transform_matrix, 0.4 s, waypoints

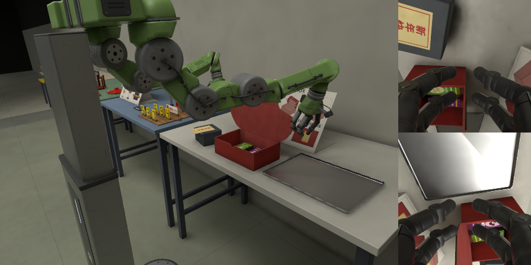R 647 -279 181, 1 30 -95, -99 13 3, 19, tips 18 -18 146, 18 17 146, -18 17 146, -18 -17 146. L 668 214 188, -1 -31 -95, 100 1 -1, 20, tips 18 18 147, 18 -17 147, -18 -17 147, -18 17 147. Base. Camera -281 -884 598, 54 76 -36, 80 -60 -7
right matrix: -0.135 -0.991 0.009 0.647 -0.945 0.131 0.300 -0.279 -0.298 0.032 -0.954 0.181; gripper: 0.019; thumb: 0.018 -0.018 0.146; index: 0.018 0.017 0.146; middle: -0.018 0.017 0.146; ring: -0.018 -0.017 0.146
left matrix: -0.009 1.000 -0.006 0.668 0.952 0.007 -0.306 0.214 -0.306 -0.009 -0.952 0.188; gripper: 0.020; thumb: 0.018 0.018 0.147; index: 0.018 -0.017 0.147; middle: -0.018 -0.017 0.147; ring: -0.018 0.017 0.147
base: 0.000 0.000 0.000

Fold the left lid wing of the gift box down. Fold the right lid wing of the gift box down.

right matrix: -0.008 -1.000 0.003 0.673 -0.951 0.008 0.310 -0.275 -0.310 0.000 -0.951 0.187; gripper: 0.020; index: 0.018 0.018 0.146; middle: -0.018 0.018 0.146; ring: -0.018 -0.018 0.146
left matrix: 0.005 1.000 -0.004 0.677 0.952 -0.006 -0.307 0.210 -0.307 -0.002 -0.952 0.189; index: 0.018 -0.018 0.147; middle: -0.018 -0.018 0.147; ring: -0.018 0.018 0.147
